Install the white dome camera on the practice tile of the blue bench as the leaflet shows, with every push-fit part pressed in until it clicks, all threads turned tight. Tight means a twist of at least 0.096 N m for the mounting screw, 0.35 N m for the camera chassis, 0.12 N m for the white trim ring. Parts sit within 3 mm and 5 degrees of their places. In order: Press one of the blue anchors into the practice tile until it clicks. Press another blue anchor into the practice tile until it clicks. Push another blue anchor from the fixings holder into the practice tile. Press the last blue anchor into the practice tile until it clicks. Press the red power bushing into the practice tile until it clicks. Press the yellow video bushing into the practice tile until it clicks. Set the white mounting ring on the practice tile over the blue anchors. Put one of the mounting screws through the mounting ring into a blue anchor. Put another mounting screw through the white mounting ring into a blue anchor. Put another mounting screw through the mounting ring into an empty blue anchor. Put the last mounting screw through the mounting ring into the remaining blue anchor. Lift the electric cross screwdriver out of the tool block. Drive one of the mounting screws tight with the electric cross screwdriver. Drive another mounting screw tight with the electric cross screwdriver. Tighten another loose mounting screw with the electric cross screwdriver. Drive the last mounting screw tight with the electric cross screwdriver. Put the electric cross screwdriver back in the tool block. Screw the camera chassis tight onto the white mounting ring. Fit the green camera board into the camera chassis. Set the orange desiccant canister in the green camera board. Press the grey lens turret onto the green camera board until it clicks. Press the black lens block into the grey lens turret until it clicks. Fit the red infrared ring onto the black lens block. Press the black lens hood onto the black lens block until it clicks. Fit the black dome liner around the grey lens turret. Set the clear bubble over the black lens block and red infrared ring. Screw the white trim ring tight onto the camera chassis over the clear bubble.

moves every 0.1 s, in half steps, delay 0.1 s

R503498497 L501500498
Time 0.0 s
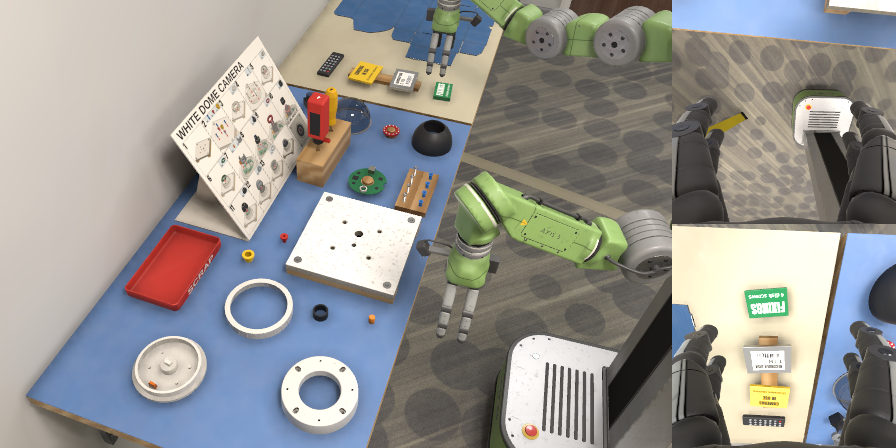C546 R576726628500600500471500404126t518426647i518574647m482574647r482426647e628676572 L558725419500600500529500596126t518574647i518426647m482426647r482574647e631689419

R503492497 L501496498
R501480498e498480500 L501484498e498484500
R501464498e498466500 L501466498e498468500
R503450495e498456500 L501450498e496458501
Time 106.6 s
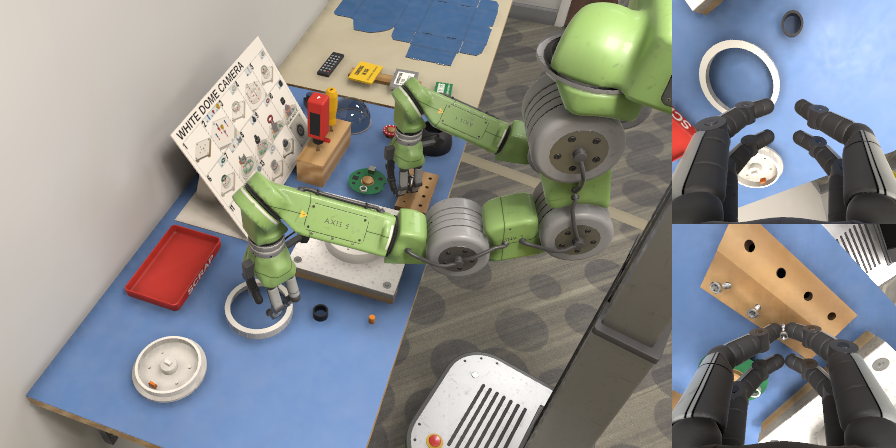C546 R543750521501600500533500406002t518491647i518509647m482508647r482493647e615699497 L473727420500600500562500422019t518518646i518482646m482482646r482518646e549676413

Rt500503499i500495498m500498499r500502499
R502488501
R502468501
R495450489t500503499r500502499
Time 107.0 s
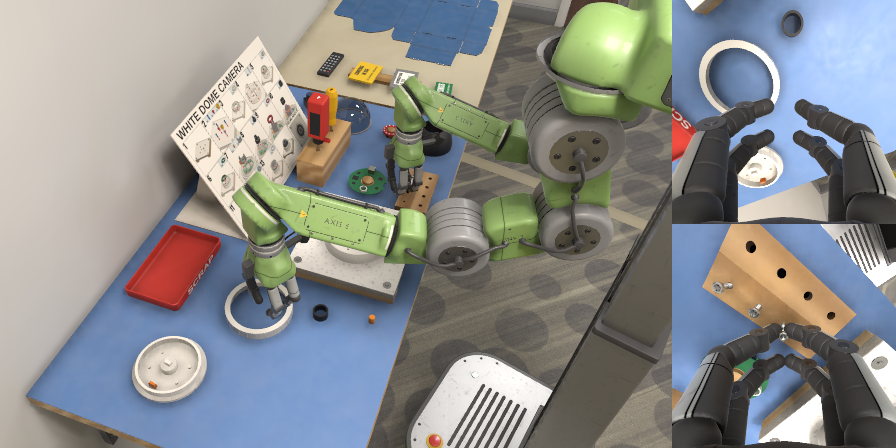C546 R543748522501600500533500406001t518491647i518508647m482507646r482493646e615698497 L473727420500600500562500422019t518518646i518482646m482482646r482518646e549676413

R486440468
R479444454500512500500
R475456446500534500500
R471468439500552500500
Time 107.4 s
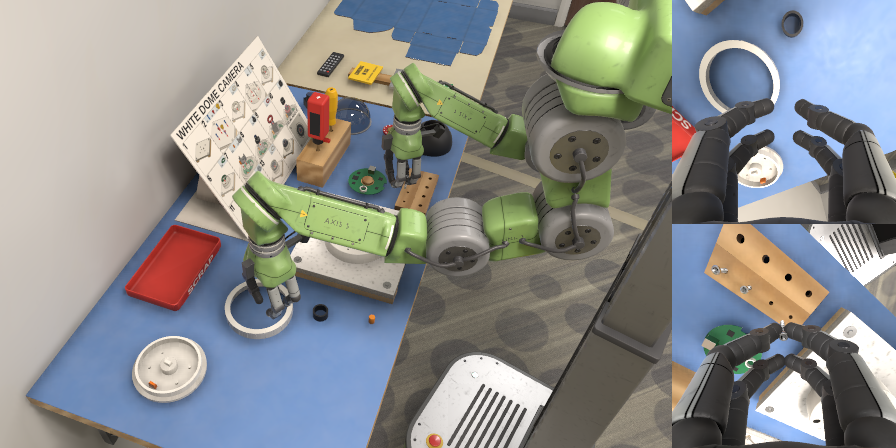C546 R539737513500600501523500403000t518491647i518508647m482507646r482494646e611696496 L473727420500600500562500422019t518518646i518482646m482482646r482518646e549676413

R465472428498562500500
R461472419498564500500
R459472411500564500500
R458472407500564500500e457476475 Le498502500
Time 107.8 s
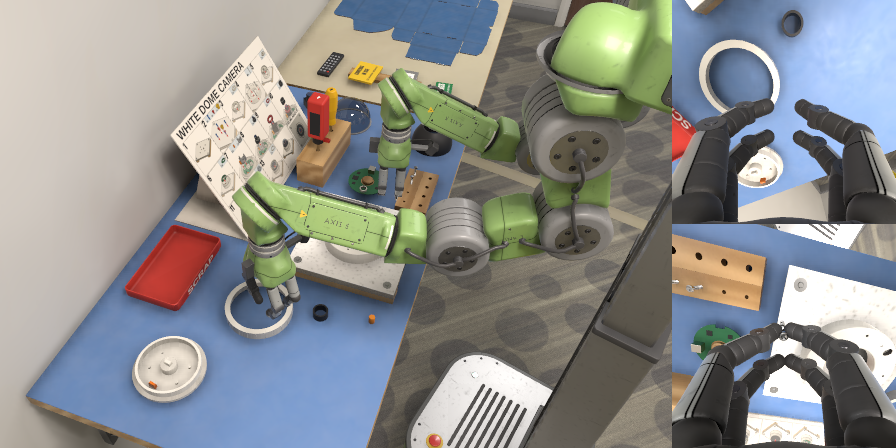C546 R531731497500600501478501402000t518491647i518508647m482507646r482494646e604694492 L473727420500600500562500422019t518518646i518482646m482482646r482518646e549676413

R458476409498564500500e457472473 Le498504500
R463478420498564500500e459478475
R473486436499564502500e464490480
R475492444499552502500e471492480
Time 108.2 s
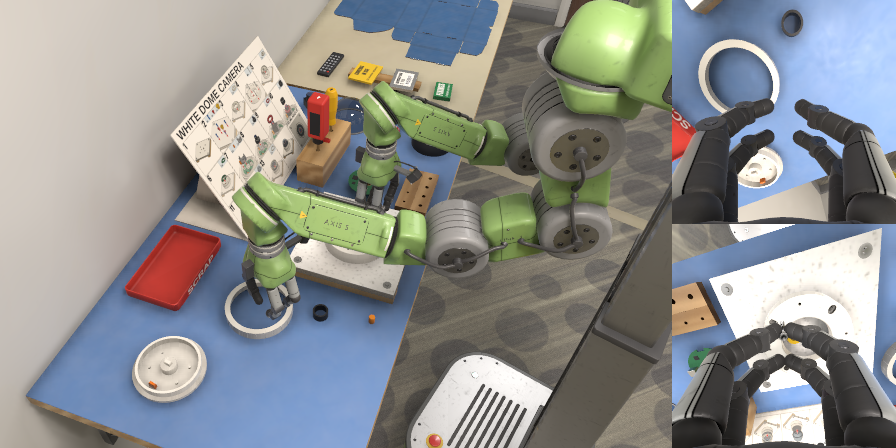C546 R522727479500600501433501426000t518491647i518508647m482507646r482494646e595689487 L473727420500600500562500422019t518518646i518482646m482482646r482518646e549677413

R475502444499532502500 Le498490500
R478510452498516500500
R489520470
R497520486
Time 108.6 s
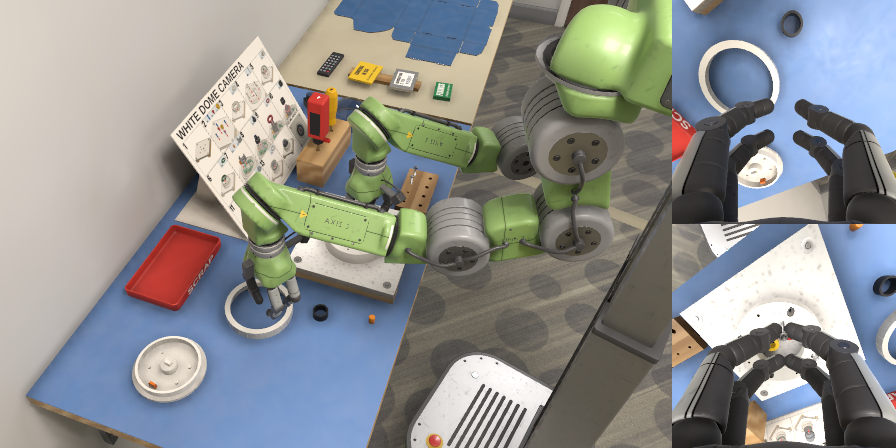C546 R518730470501600500425501434000t518491647i518508647m482507646r482494646e591689483 L473727420500600500562500422019t518518646i518482646m482482646r482518646e549676413

R501516496500500502500
R501506498
R502504500
hold
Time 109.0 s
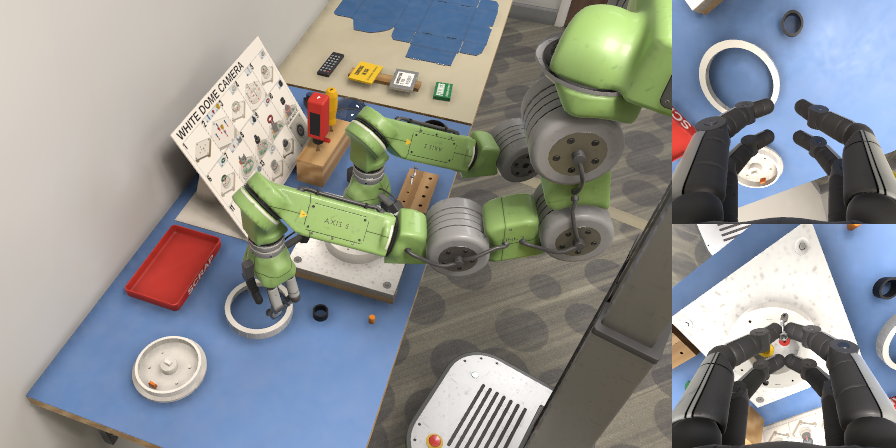C546 R517732470500600500425500434000t518491647i518508647m482507646r482494646e591689483 L473727420500600500562500422019t518518646i518482646m482482646r482518646e549676413

hold
hold
R506504499497500505500
R508510498494500510500
R506512499
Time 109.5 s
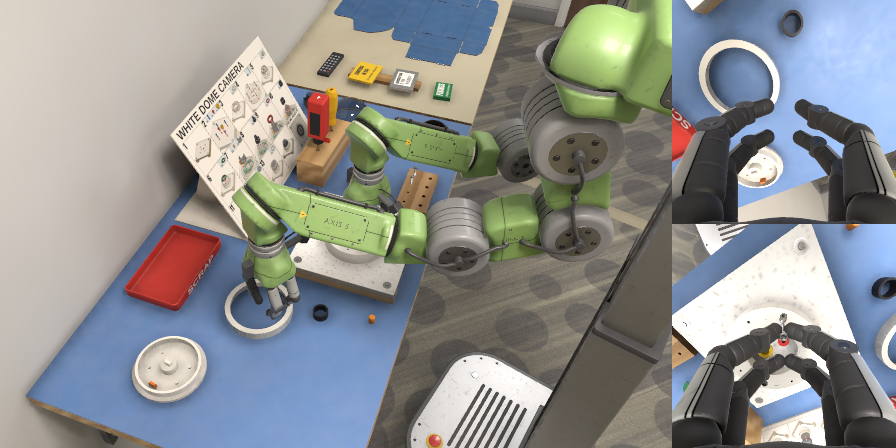C546 R517733469498600499425498434000t518491647i518508647m482507646r482494646e593691483 L473727420500600500562500422019t518518646i518482646m482482646r482518646e549676413

R504508499
hold
hold
hold
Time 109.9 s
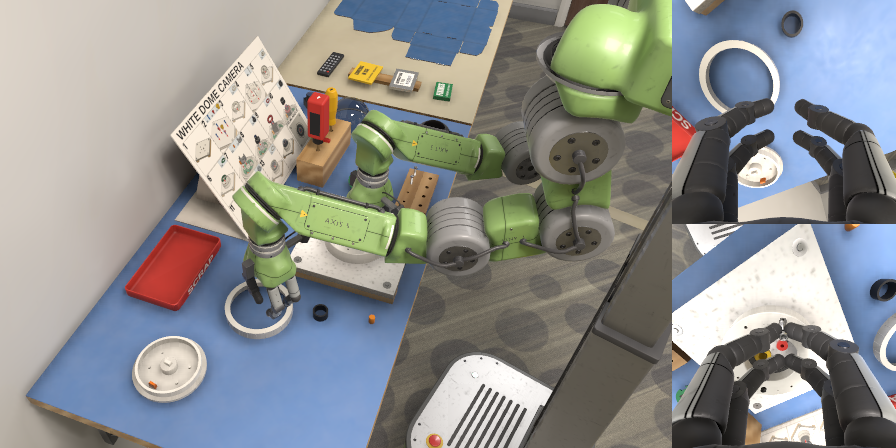C546 R518735469496600498425495434000t518491647i518508647m482507646r482494646e594692484 L473727420500600500562500422019t518518646i518482646m482482646r482518646e549676413

R503500505
R504502507
R503506505
R502508501
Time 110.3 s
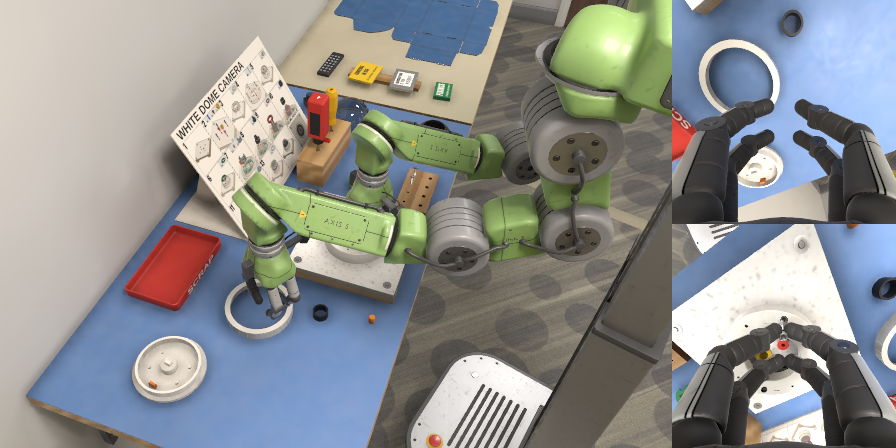C546 R518735470496600498425495434000t518491647i518508647m482507646r482494646e594692484 L473727420500600500562500422019t518518646i518482646m482482646r482518646e549676413

R502512501
R502516500
R504516499i500496499m500498499
R504512499
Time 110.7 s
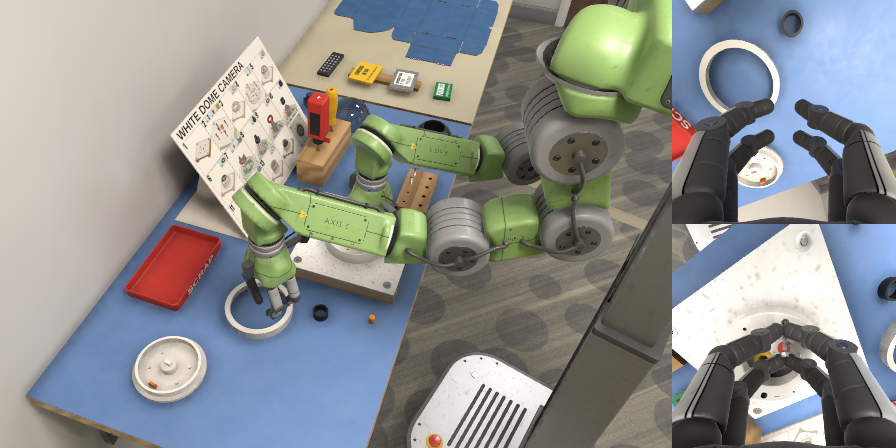C546 R518739470496600498425496434000t518492646i518506646m482507646r482494646e595693484 L473727420500600500562500422019t518518646i518482646m482482646r482518646e549676413

R504506501
R502502501r500502499
hold
hold
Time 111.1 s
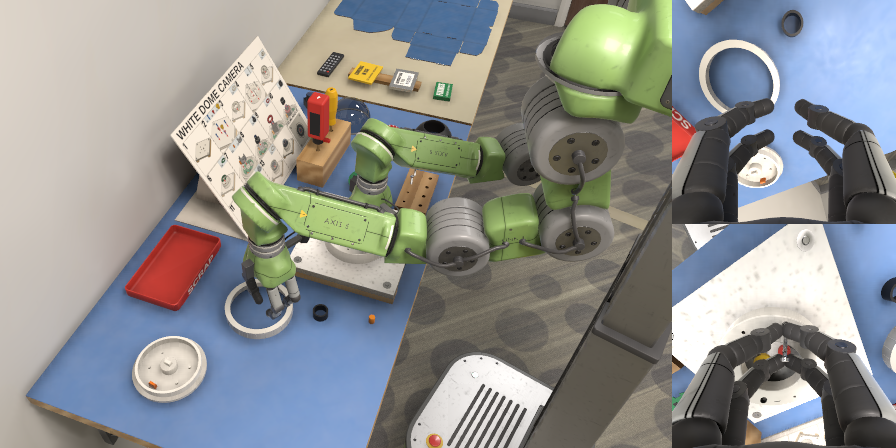C546 R518740470496600498425495434000t518492646i518506646m482507646r482494646e595693484 L473727420500600500562500422019t518518646i518482646m482482646r482518646e549676413

R503498497500506500500
R505498495500510498500
R507496494501514498500
R506496492501518498500
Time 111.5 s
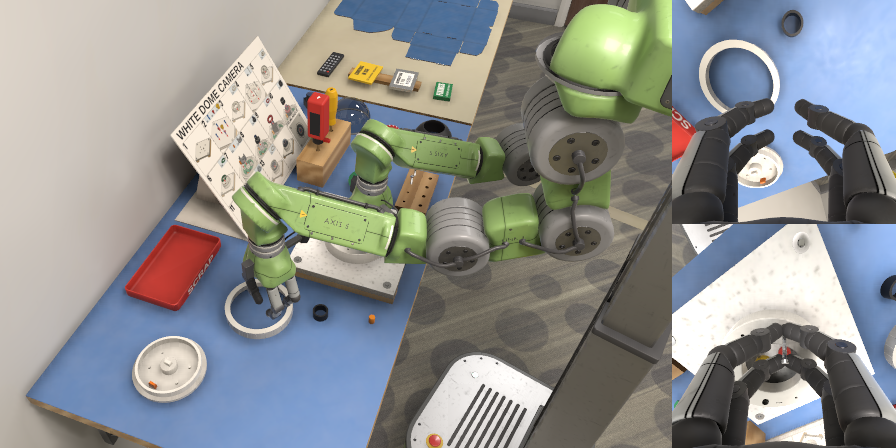C546 R518740469497600498421496438000t518492646i518506646m482507646r482494646e595693484 L473727420500600500562500422019t518518646i518482646m482482646r482518646e549676413

R508496490501520498500
R508496490501520498500
R508496492501518498500
R506498492500518498500
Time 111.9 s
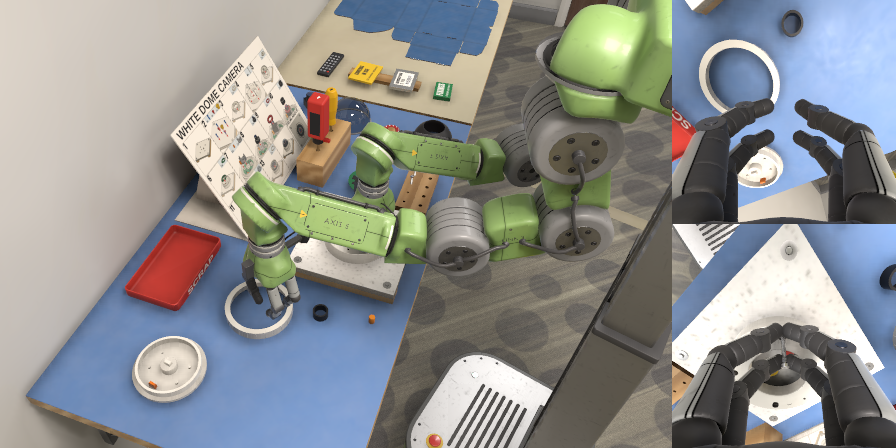C546 R519739467498600500413498450000t518492646i518506646m482507646r482494646e594692483 L473727420500600500562500422019t518518646i518482646m482482646r482518646e549676413

R507498494500516498500
R505498495500512498500
Rr500500499
R504498499m500500499r500499500
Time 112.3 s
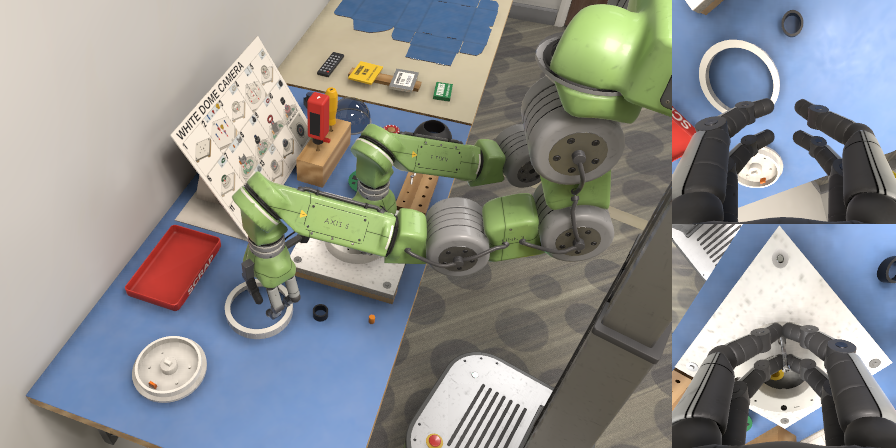C546 R520739466500600499409499458000t518492646i518506646m482506646r482495645e594692482 L473727420500600500562500422019t518518646i518482646m482482646r482518646e549676413

Rm500501500
hold
Rr500499500
Rm500501500r500499500
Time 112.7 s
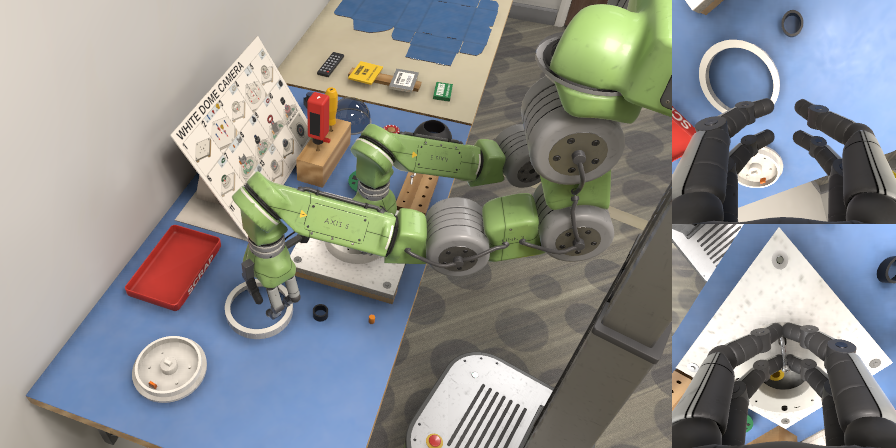C546 R520739466500600499409499458000t518492646i518506646m482507645r482494645e594692482 L473727420500600500562500422019t518518646i518482646m482482646r482518646e549676413

Rr500499500
R502496501r500499500
R503494503
R503494503
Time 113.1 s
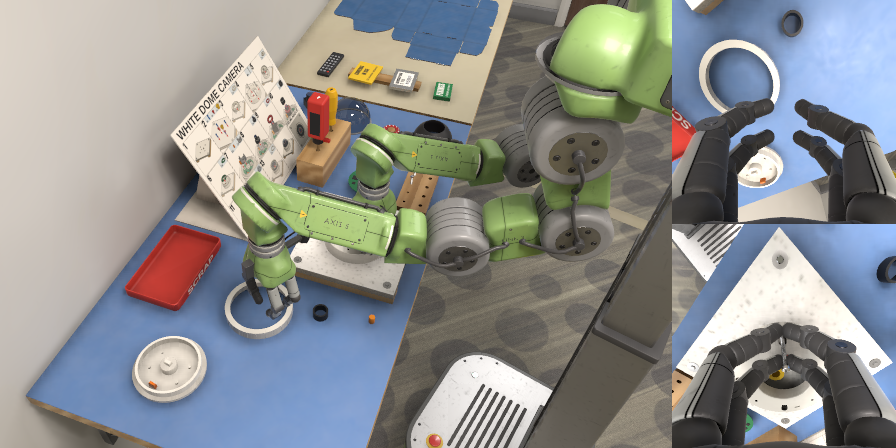C546 R520738466500600499409500458000t518492646i518506646m482508645r482493645e594692482 L473727420500600500562500422019t518518646i518482646m482482646r482518646e549676413

R503494503502502500500
R501494504r500501500
R501494504m500499500
hold
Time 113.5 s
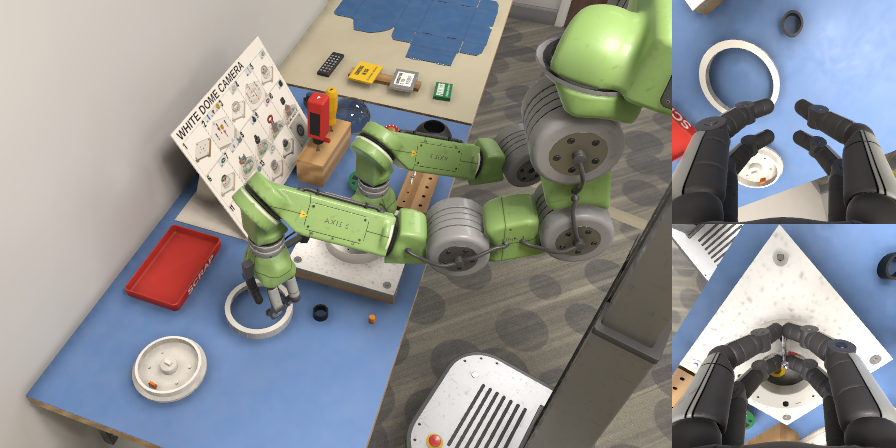C546 R520737467500600500409500458000t518492646i518506646m482508645r482493646e594692482 L473727420500600500562500422019t518518646i518482646m482482646r482518646e549676413

hold
Rm500498500r500502500
hold
hold
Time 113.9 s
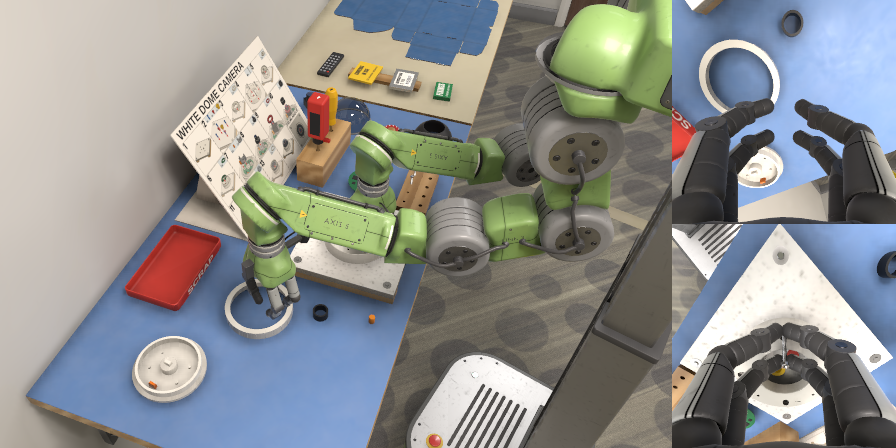C546 R520737467500600500409500458000t518492646i518506646m482507646r482493646e594692482 L473727420500600500562500422019t518518646i518482646m482482646r482518646e549676413

hold
Rm500498499r500502499
hold
hold
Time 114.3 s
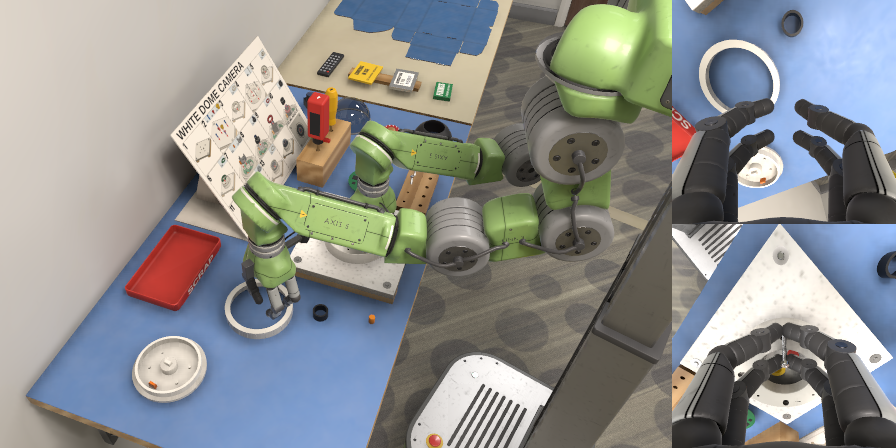C546 R520737467500600500409500458000t518492646i518506646m482507646r482494646e594692482 L473727420500600500562500422019t518518646i518482646m482482646r482518646e549676413

hold
hold
hold
R504500499
R506502499
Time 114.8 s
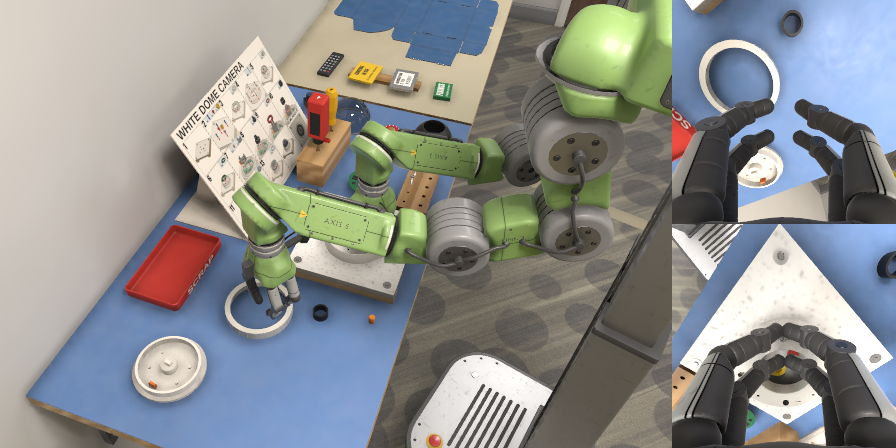C546 R520737467500600500409500458000t518492646i518506646m482507646r482494646e594692482 L473727420500600500562500422019t518518646i518482646m482482646r482518646e549676413

R507506496
R507506496
R507504494
R507502494
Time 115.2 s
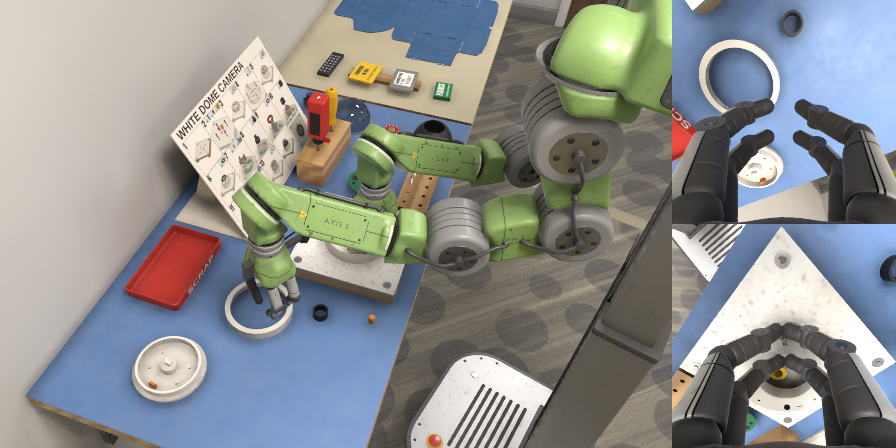C546 R521739466500600500409500458000t518492646i518506646m482507646r482494646e595692482 L473727420500600500562500422019t518518646i518482646m482482646r482518646e549676413

R506500492
R506500492
R504498493
R504498493
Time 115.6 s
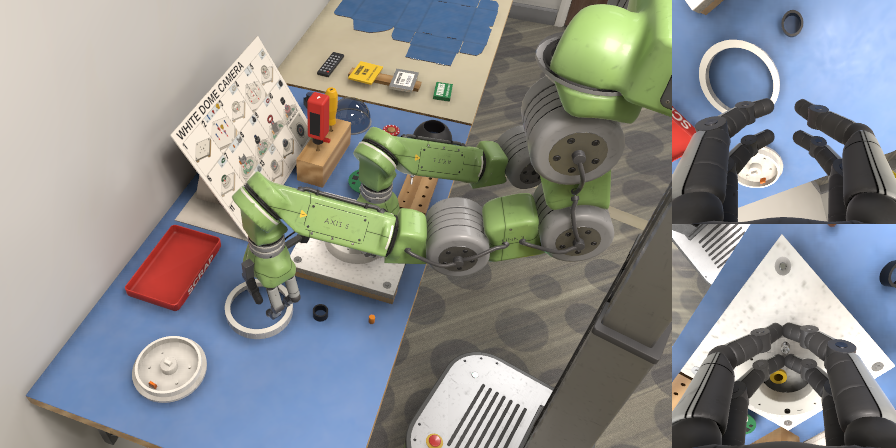C546 R521739464500600500409500458000t518492646i518506646m482507646r482494646e595693481 L473727420500600500562500422019t518518646i518482646m482482646r482518646e549676413

hold
hold
hold
R505480505t500501499i500498499m500499500r500501500
R507462513t500496500i500504500m500504501r500495501
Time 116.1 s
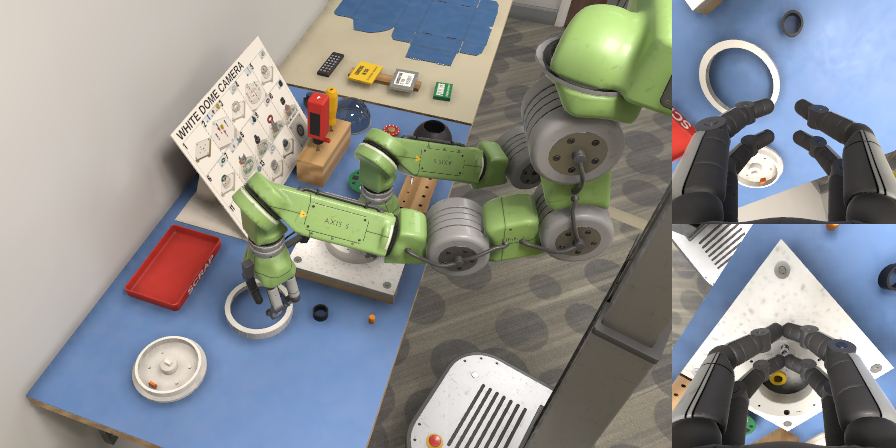C546 R522739464500600500409500458000t518492646i518506646m482507646r482494646e595693481 L473727420500600500562500422019t518518646i518482646m482482646r482518646e549676413

R514456536498498500500t500492500i500510500m500510501r500490501
R527466562t500490500i500512500m500511500r500488500
R535478586500492500500t500493500m500508500r500491500
R538490600502486500500
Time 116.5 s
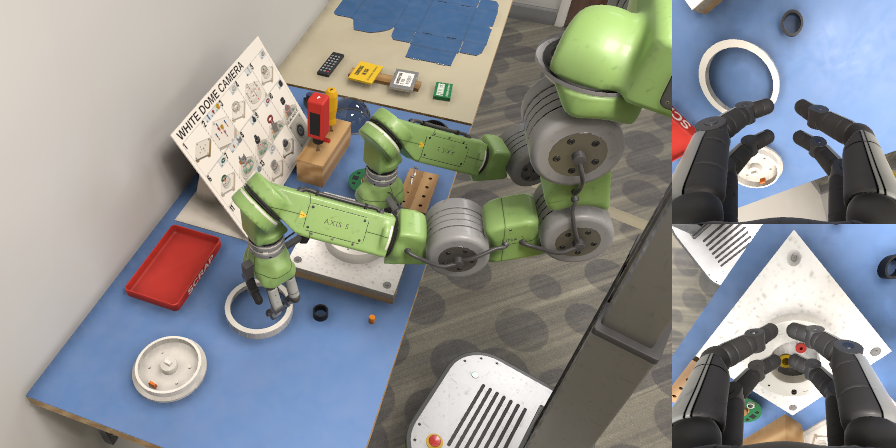C546 R525731473499600499410499457015t518484646i518514646m482515646r482485646e599693486 L473727420500600500562500422019t518518646i518482646m482482646r482518646e549676413

R539500604501484498500
R541504604500486498500e536496531 Le498502500
R541506604500488500500
R541506604502490500500
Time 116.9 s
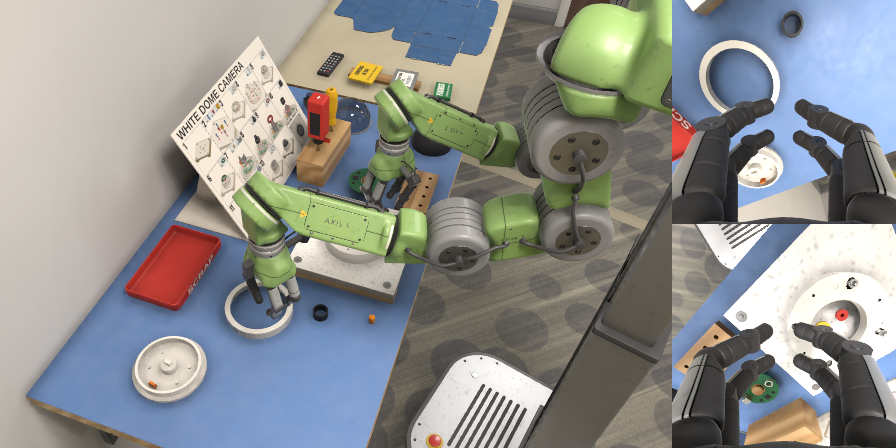C546 R533731494500600499415499448020t518482646i518518646m482517646r482482646e607693493 L473727420500600500562500422019t518518646i518482646m482482646r482518646e549676413

R541508604502490500500
R541506604502488500500
R541508604502486500500
R538514600502484500500
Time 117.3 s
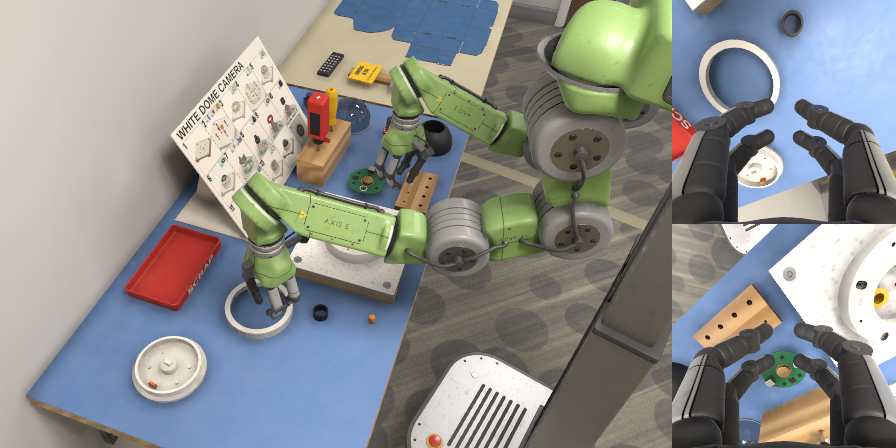C546 R540732515499600499419499441020t518482646i518518646m482517646r482482646e612694497 L473727420500600500562500422019t518518646i518482646m482482646r482518646e549676413

R533524589
R529530571502496500500
R519536547
R510538524
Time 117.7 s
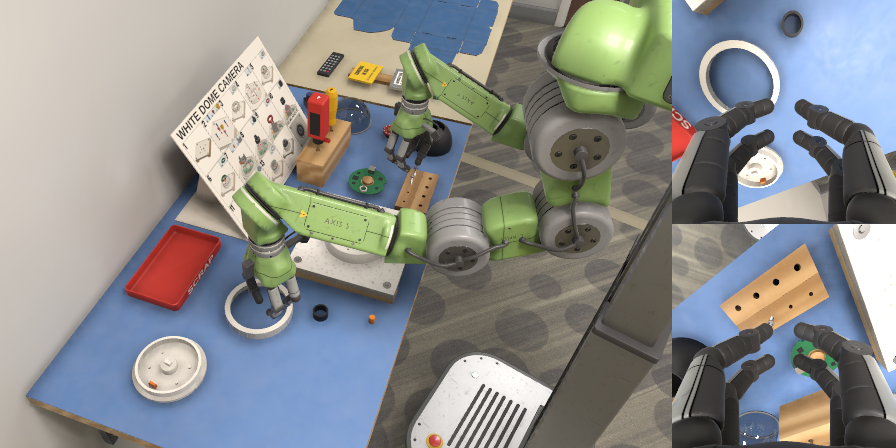C546 R547737533500600499423499436020t518482646i518518646m482517646r482482646e614695501 L473727420500600500562500422019t518518646i518482646m482482646r482518646e549676413

R504524507
hold
hold
hold
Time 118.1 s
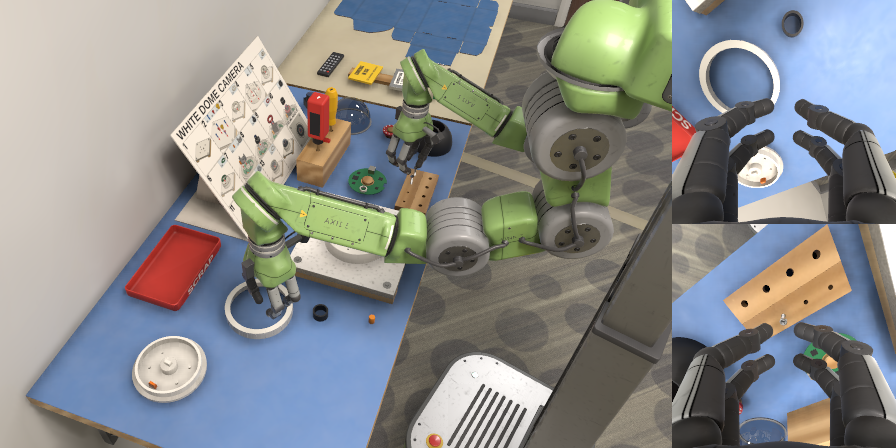C546 R547742534500600500423500436020t518482646i518518646m482517646r482482646e615696501 L473727420500600500562500422019t518518646i518482646m482482646r482518646e549676413

R504512499
R504524499
R504530499
R502530500
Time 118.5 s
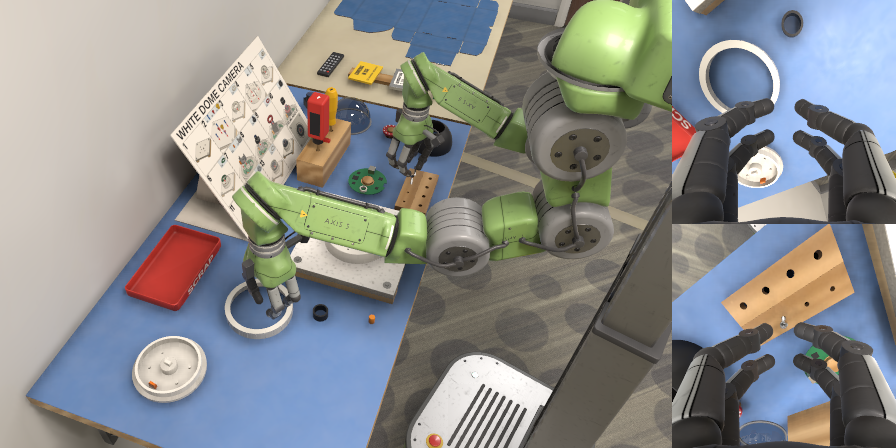C546 R547746534500600500423500436020t518482646i518518646m482517646r482482646e615697500 L473727420500600500562500422019t518518646i518482646m482482646r482518646e549676413

R502526500
R502520500
R504512499
R504504499
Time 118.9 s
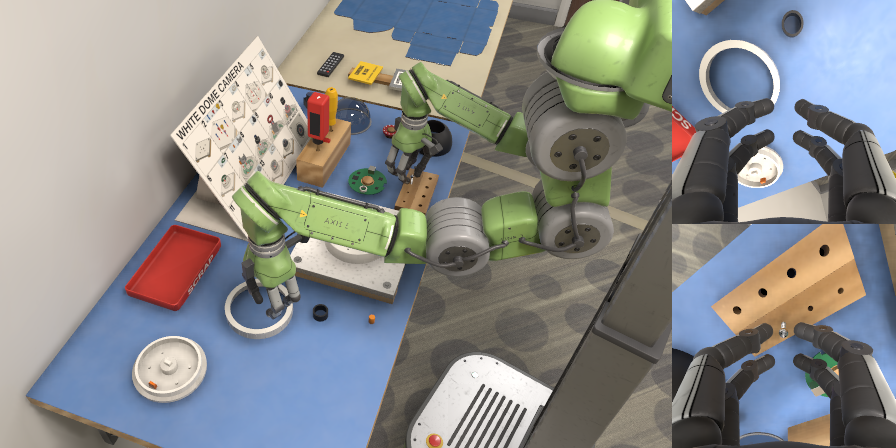C546 R547750534500600500423500436020t518482646i518518646m482517646r482482646e616698500 L473727420500600500562500422019t518518646i518482646m482482646r482518646e549676413

hold
hold
Rt500505500i500496500m500496500r500504500
hold
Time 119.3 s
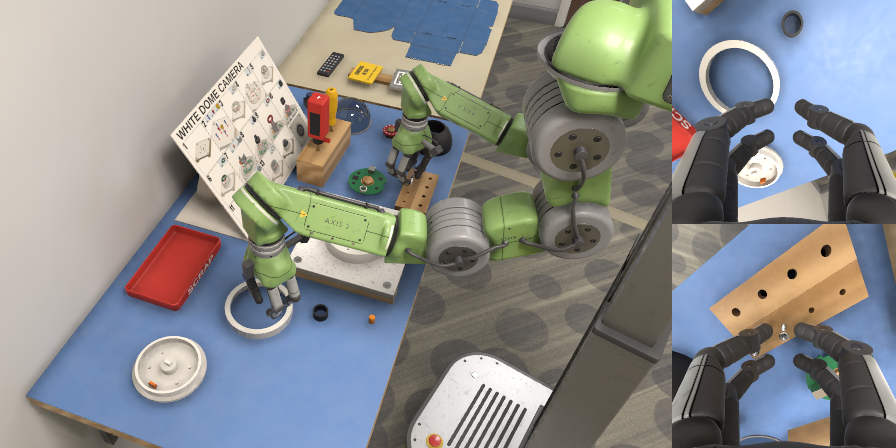C546 R547751534500600500423500436019t518483646i518517646m482517646r482482646e616698500 L473727420500600500562500422019t518518646i518482646m482482646r482518646e549676413

Ri500496500m500496500r500504500
Rt500505500i500495500m500496500r500504500
Rm500496500r500504500
Rt500504500i500495500m500496500r500504500
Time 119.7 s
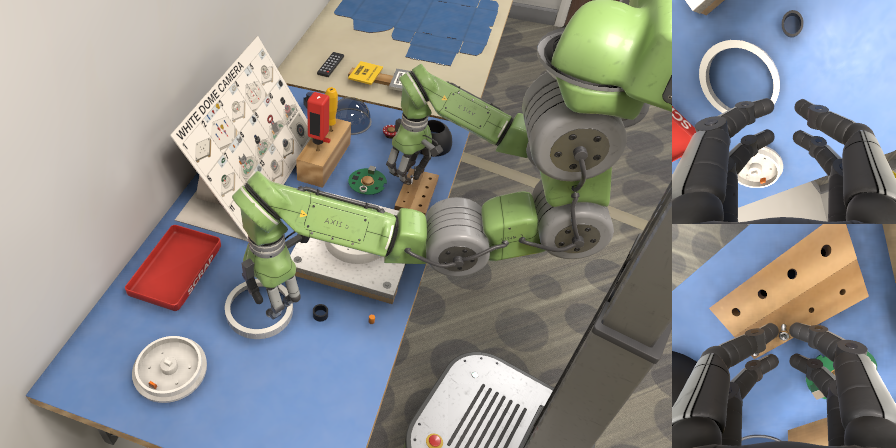C546 R547751534500600500423500436007t518489646i518512646m482512646r482487646e616698500 L473727420500600500562500422019t518518646i518482646m482482646r482518646e549676413

Rt500505500i500495500m500496500r500505500
Ri500495500m500496500r500505500
Rt500502500i500498500m500496500r500505500
Rt500499500i500500499m500495500r500505500
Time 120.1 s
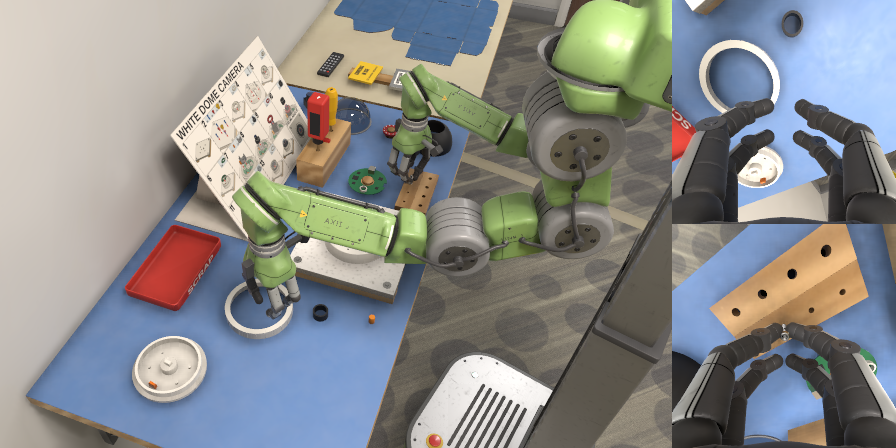C546 R547750534500600500423500436001t518492647i518509647m482508646r482492647e616698500 L473727420500600500562500422019t518518646i518482646m482482646r482518646e549676413

Rt500503499i500495498m500498499r500502499
hold
R502488501t500504499
R502470500m500498499r500502499
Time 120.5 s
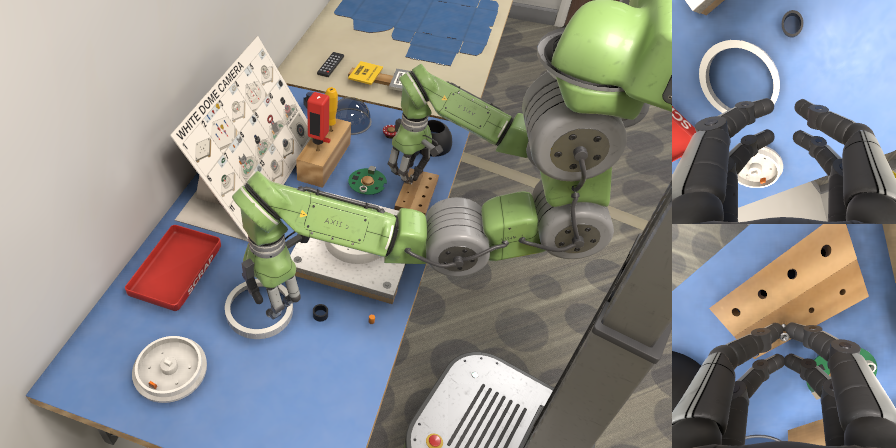C546 R548750534500600500423500436000t518493647i518509647m482507646r482493646e616698500 L473727420500600500562500422019t518518646i518482646m482482646r482518646e549676413

R494452493
R479442480
R461442464
R443448448
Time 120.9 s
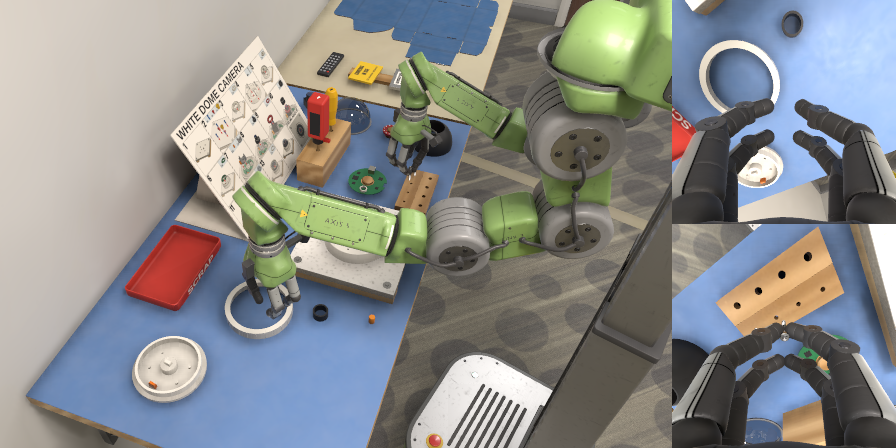C546 R543739530500600500423500436000t518493647i518509647m482507646r482493646e612695500 L473727420500600500562500422019t518518646i518482646m482482646r482518646e549676413

R430458436
R427466433
R426470431
R426470431
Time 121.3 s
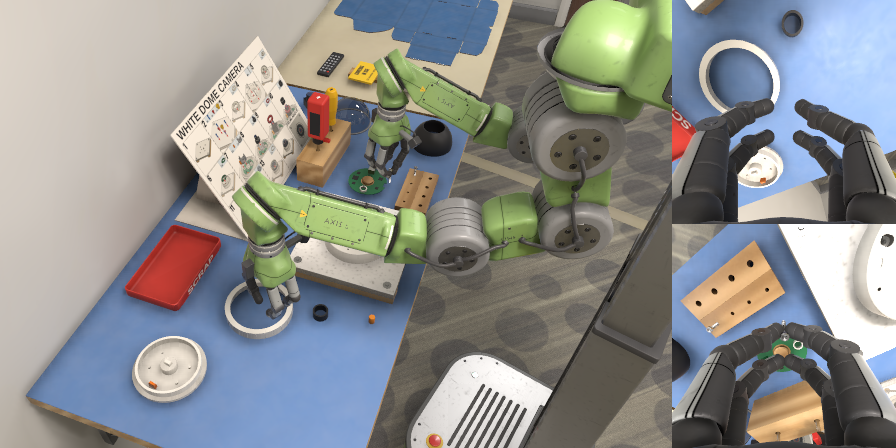C546 R528732517500600500423500436000t518493647i518509647m482507646r482493646e600690499 L473727420500600500562500422019t518518646i518482646m482482646r482518646e549676413

R426472431
R428476430
R432486436
R440498444
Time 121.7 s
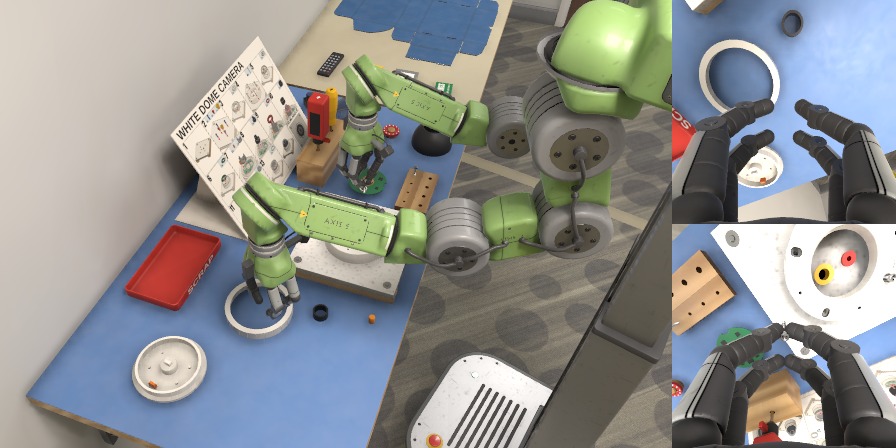C546 R512728502501600500423501436000t518493647i518509647m482507646r482493646e587684495 L473727420500600500562500422019t518518646i518482646m482482646r482518646e549676413

R455510457
R476518477
R492520492
R502516500
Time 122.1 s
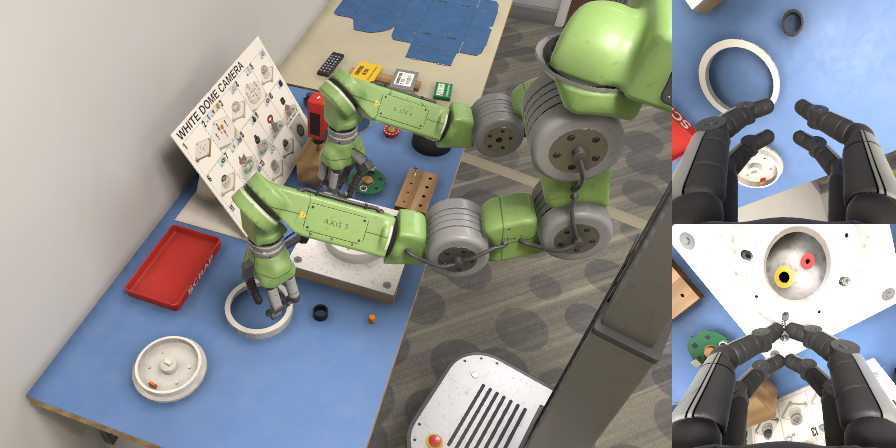C546 R505731496500600500423500436000t518493647i518509647m482507646r482493646e581682493 L473727420500600500562500422019t518518646i518482646m482482646r482518646e549676413

R502508500
hold
R502500500
hold
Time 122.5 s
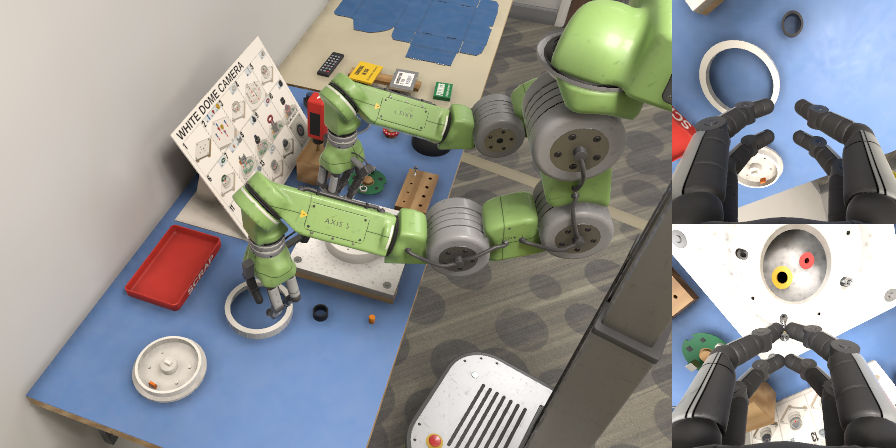C546 R505732496500600500423500436000t518493647i518509647m482507646r482493646e581683493 L473727420500600500562500422019t518518646i518482646m482482646r482518646e549676413

R502500501
hold
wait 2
R506504501499500502500
R508510498499500504500
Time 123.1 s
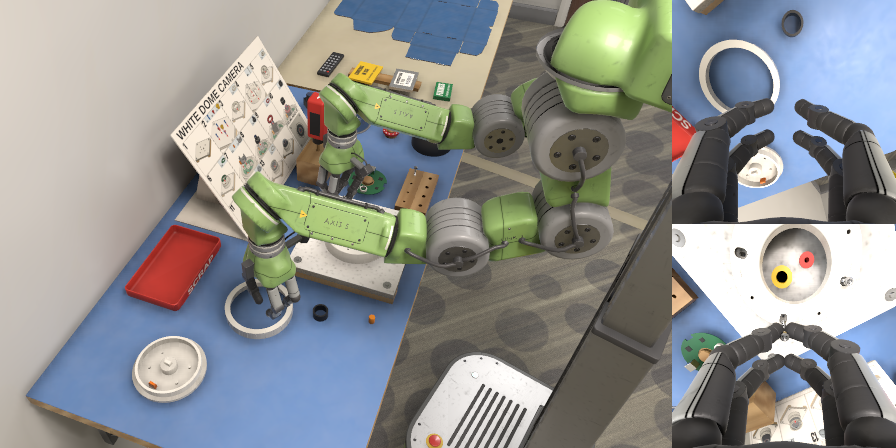C546 R505732496500600500423499436000t518493647i518509647m482507646r482493646e582683493 L473727420500600500562500422019t518518646i518482646m482482646r482518646e549676413

R506512501499500504500
R504510501
hold
hold
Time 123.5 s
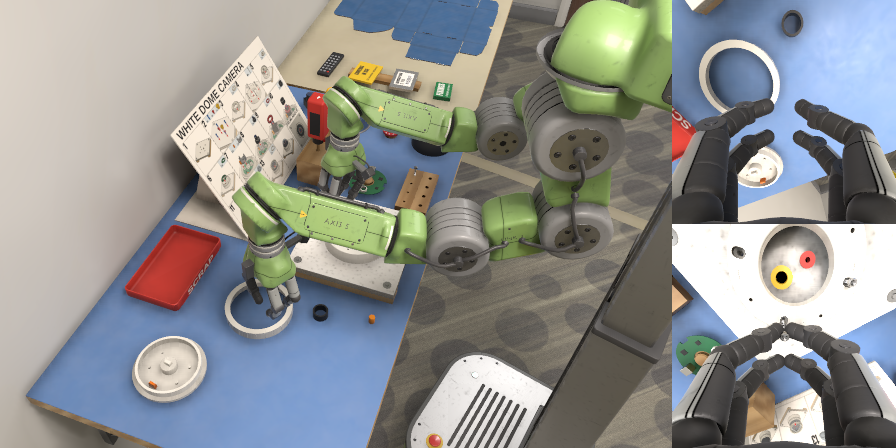C546 R506735496497600499423497436000t518493647i518509647m482507646r482493646e584684493 L473727420500600500562500422019t518518646i518482646m482482646r482518646e549676413

hold
R502500500
R502502500
R502506500
R502508500
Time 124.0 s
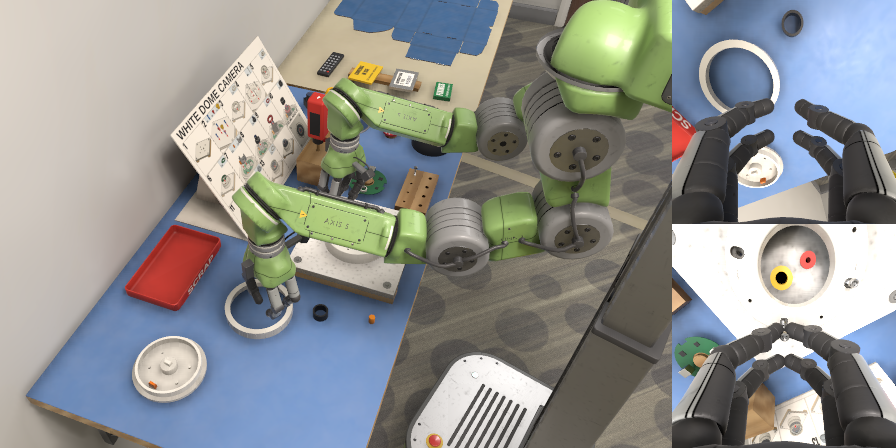C546 R505735496498600499423497436000t518493647i518509647m482507646r482493646e584685493 L473727420500600500562500422019t518518646i518482646m482482646r482518646e549676413

R502512500
R502514500
R504514501
R504510501
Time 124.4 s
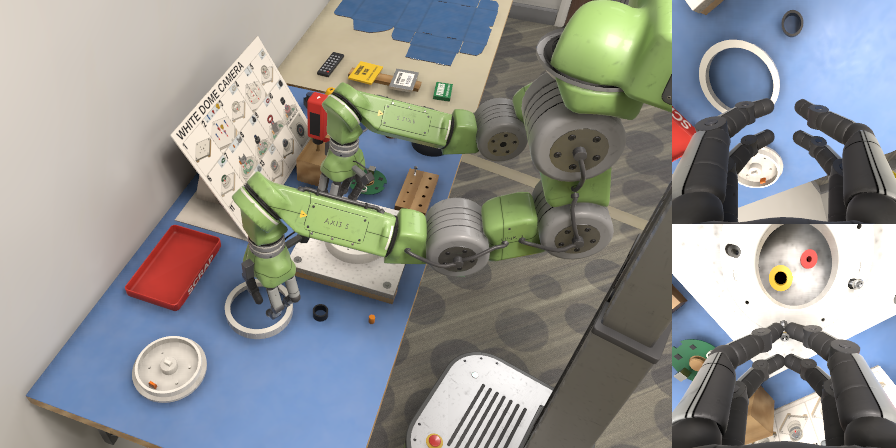C546 R505738496498600499423497436000t518493647i518509647m482507646r482493646e584685493 L473727420500600500562500422019t518518646i518482646m482482646r482518646e549676413

hold
R502500501
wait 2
Rt500502499i500498499m500499499r500501499
R502500500t500501500i500499500m500499500r500501500
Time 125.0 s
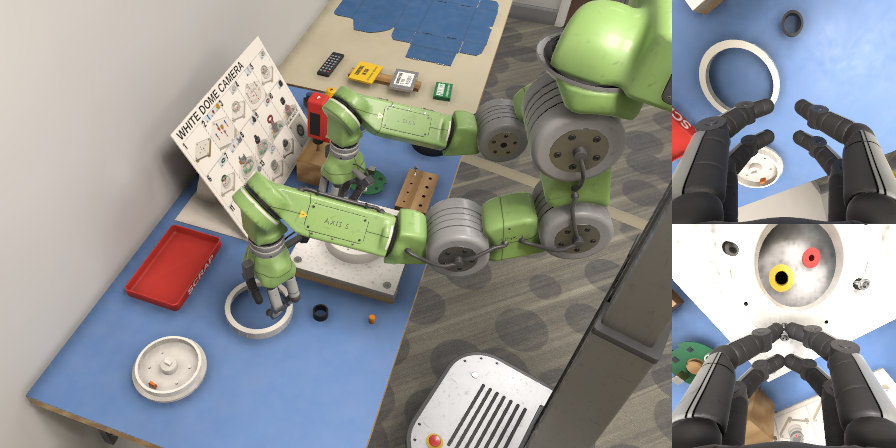C546 R505740496497600499423497436000t518493647i518509647m482507646r482493646e584685493 L473727420500600500562500422019t518518646i518482646m482482646r482518646e549676413

Rt500499500i500501500m500501500r500499500
R504498499t500498500i500502500m500502500r500498500
R504496501t500497500i500502500m500503500r500497500
R502492501t500496500i500503500m500504500r500496500
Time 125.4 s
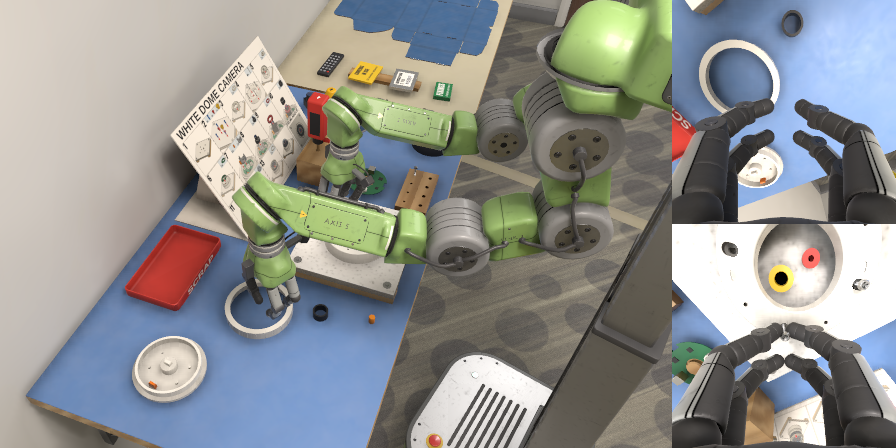C546 R505740496498600499423497436004t518491647i518511647m482509646r482492646e584685493 L473727420500600500562500422019t518518646i518482646m482482646r482518646e549676413

R502478501t500491499i500508499m500509500r500491500
R505460505
R513448522t500494500i500505500
R522446540500496500500
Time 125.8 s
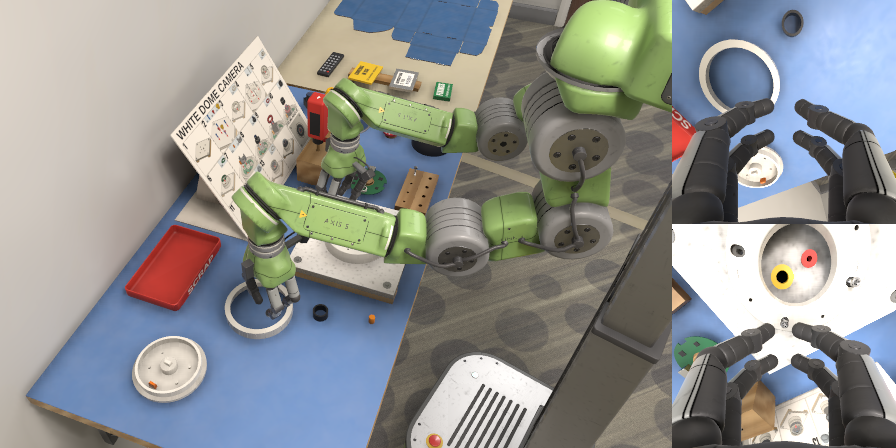C546 R507731499497600499423497436020t518482647i518518646m482517646r482483646e584684494 L473727420500600500562500422019t518518646i518482646m482482646r482518646e549676413

R531460565500488500500
R540478585501480498500
R550494593501478498500
R554502592501480498500
